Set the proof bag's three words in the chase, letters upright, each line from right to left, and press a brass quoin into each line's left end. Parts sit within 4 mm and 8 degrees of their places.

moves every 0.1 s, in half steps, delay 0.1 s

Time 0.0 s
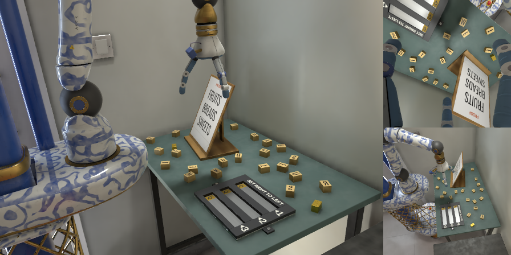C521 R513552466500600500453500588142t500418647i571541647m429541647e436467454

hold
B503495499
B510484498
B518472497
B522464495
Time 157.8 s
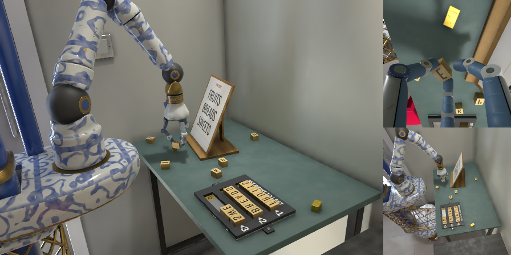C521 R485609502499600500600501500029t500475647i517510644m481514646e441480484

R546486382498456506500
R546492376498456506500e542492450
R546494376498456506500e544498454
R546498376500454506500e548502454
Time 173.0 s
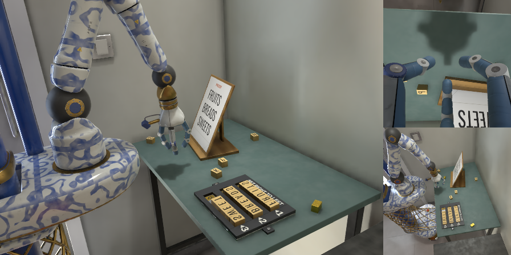C521 R480606489505600507498493600044t500470647i526515647m474515647e444472463

R438504623504466496500e476510553
R440506623506466496500e477514555
R438510623504466496500
R438512621504466494500
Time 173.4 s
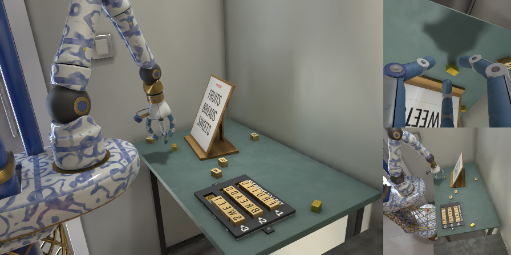C521 R467608514506599511473491596044t500470647i526515647m474515647e438474475

R440514619504466494500
R445516614504468494500
R453518596504474496500
R462518574504480496500
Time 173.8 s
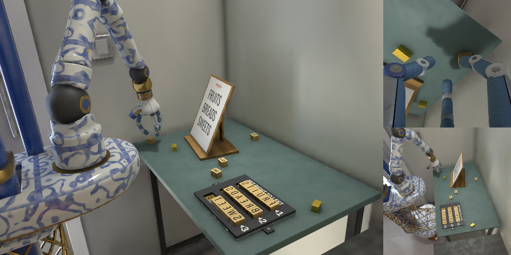C521 R453611541507599514449492585044t500470647i526515647m474515647e431481491

R478514545502488498500
R491508524502494498500
R498504508
hold
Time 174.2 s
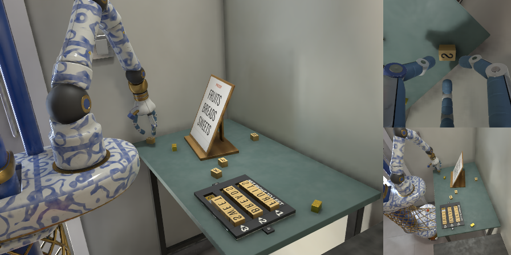C521 R450613548508598516444491582044t500470647i526515647m474515647e429484495

hold
hold
hold
R502508502
R502518502500498500500
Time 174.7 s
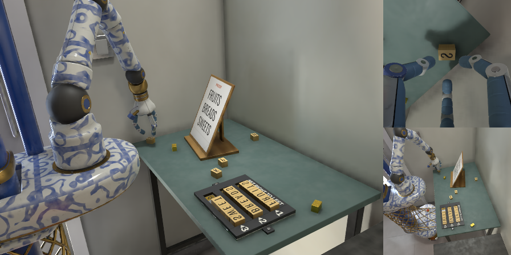C521 R450614548508598516444491582044t500470647i526515647m474515647e430485495

R502528504
R502532504
R502528504
R502520502
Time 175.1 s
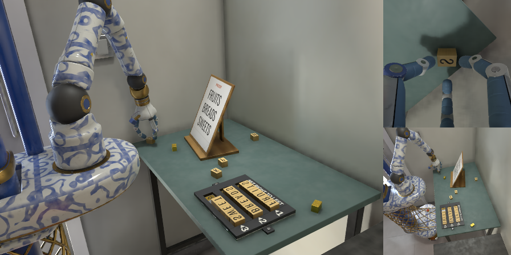C521 R451620549508598516443491582044t500470647i526515647m474515647e431488500

R502510500
hold
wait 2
Rt500505500i495497500m505497500
hold
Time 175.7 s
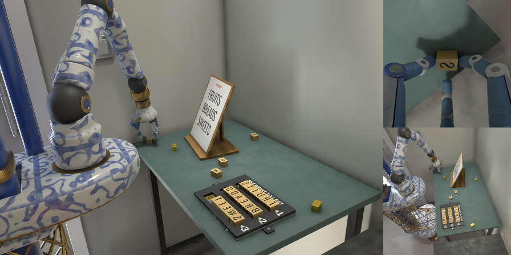C521 R451622549508598516443491582043t500470647i526515647m474515647e432489501

Rt500505500i495497500m505497500
Rm505497500
Rt500504499i495497498m504497498
Rt500505498i494496497m505497497
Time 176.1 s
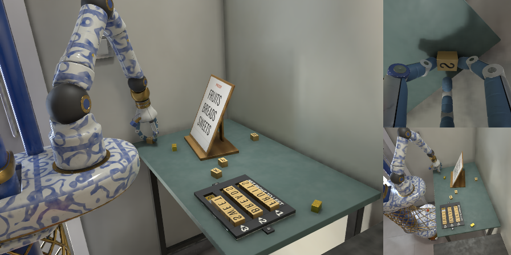C521 R451622549508598516443491582033t500475647i522513647m480511647e432489500

R500496500t500507498i493494497m505497497
R500488500
R500476498
R500466498t500505498
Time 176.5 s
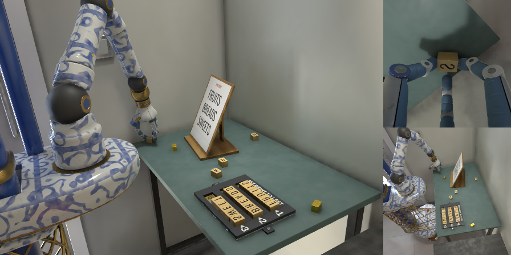C521 R451620549508598516443491582027t500476647i520514647m485508644e431488499

R502460494500508502500
R507458486500518504500
R513462475502534508500
R520472463503550512500i495492497
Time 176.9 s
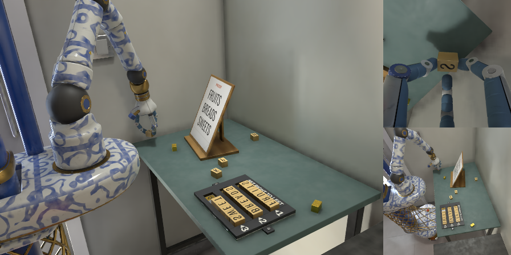C521 R452611547507598516451490587027t500476647i520514647m486508644e430482492

R526482451503564514500
R529488443501574516500
R529490439501580516500e501486474
R531492439501580516500e501486476
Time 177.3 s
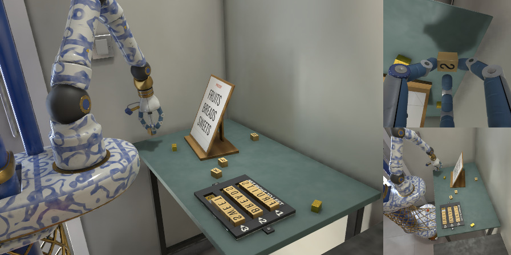C521 R456608538505599515491485599027t500476647i520513647m486508644e432479487

R531494439501580516500
R531494439501580516500
R531494439499580516500
R531494441499580516500
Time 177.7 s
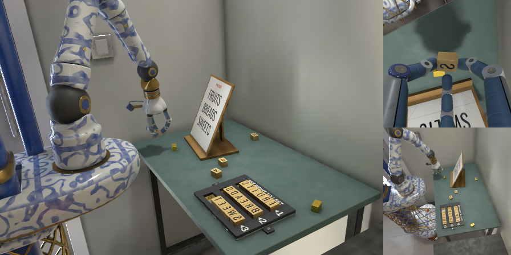C521 R464606523501599515557487581027t500476647i520513647m486508644e434476480

R531494439497580516500i496492498
R531494439497578516500
R531496439497578516500
R531498439495580514500
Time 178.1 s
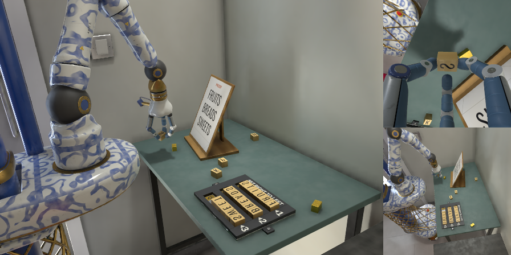C521 R470605510498599514593497536027t500476647i521513647m486508644e436474476

R531498439495580514500
R531498441495580514500e508502500
R531498439495580516500e510504506
R529500439493580516500e512506507
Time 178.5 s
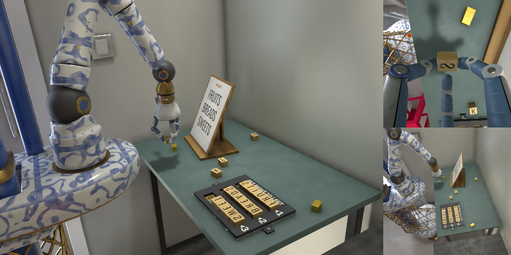C521 R477605497495599514597508476027t500476647i521513647m486508644e438475476

R531500439493580514500e516508507
R531500439491580514500
R531502439491578514500
R531502439491578514500
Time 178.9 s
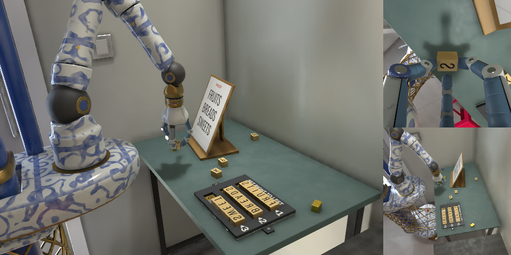C521 R482605486492599513571515431027t500476647i521513647m486508644e441476477

R531502439491580514500
R531504439489580514500
R531504441489580514500
R531504441489580514500
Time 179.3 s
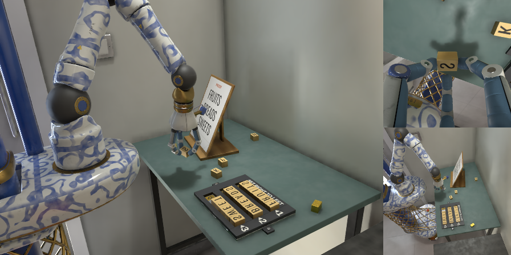C521 R490605471489599512511513402027t500476647i521513647m486508644e449481481

R531506439487580513500e543536526
R531506439487578513500e545542526
R531506439487578513500
R531506439485580513500
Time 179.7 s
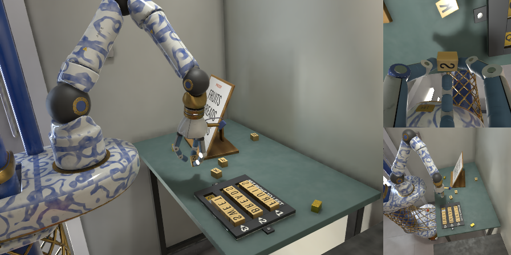C521 R496606459485598511453503412027t500476647i521513647m486508644e459489485

R531508439485580513500
R531508439485578511500
R529508441485578511500
R529510441483576511500
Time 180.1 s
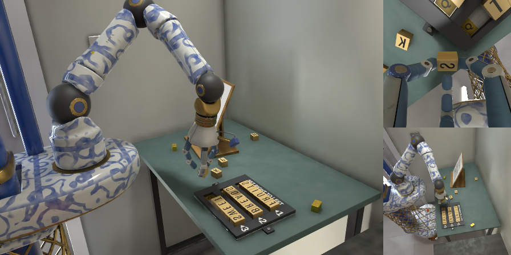C521 R502608447483598511416491447027t500476647i521513647m486508644e467497486

R526512449485568511500
R522510459488556507500
R513508471492538506500e524532499
R507506484494520502500
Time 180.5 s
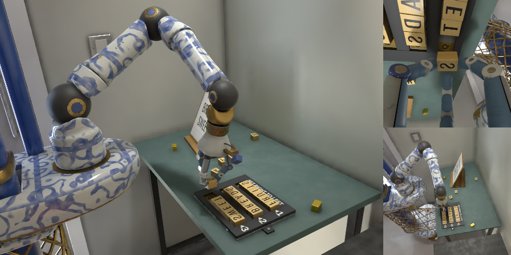C521 R508610436480597510402480499027t500476647i521513647m486508644e478508484

R504504494498508500500
R500500498
R498500500500500500500
R500500500
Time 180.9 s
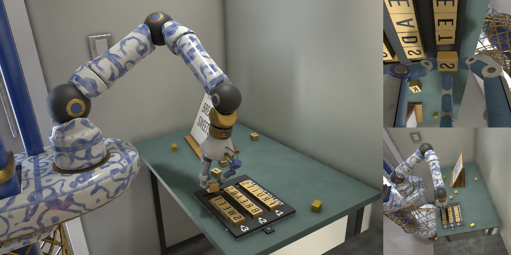C521 R509611434480597510402479505027t500476647i521513647m486508644e479509484

hold
R500510500
R500528502498498500500
R500536502
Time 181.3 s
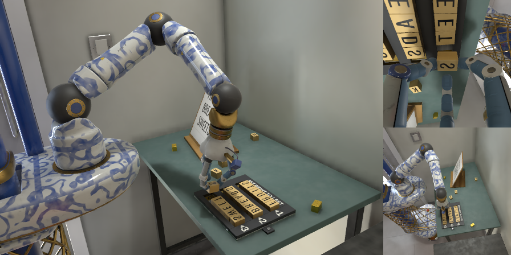C521 R509612434480597510402479505027t500476647i521513647m486508644e479510484

R500530502
R500518500
R504510500500500498500
R502506500502500492500
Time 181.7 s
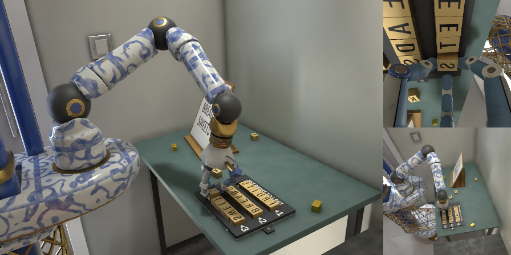C521 R509618435480598509402479504027t500476647i521513647m486508644e481513484

R498506498507500486500
R496506496509500484500
R496506496507500484500
R498504496504500490500
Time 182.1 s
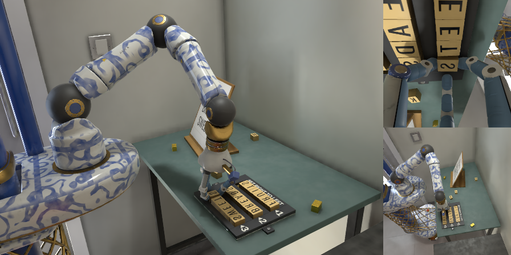C521 R509620434487598513401487504027t500476647i521513647m486508644e481510482

R498502498502500496500
hold
R500502500
hold
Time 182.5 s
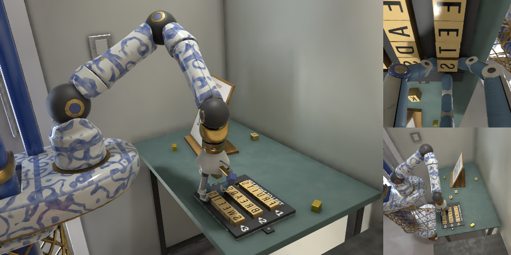C521 R508620434492599515400491504027t500476647i521513647m486508644e481509480

R502502498
R502502496
R502502496
hold
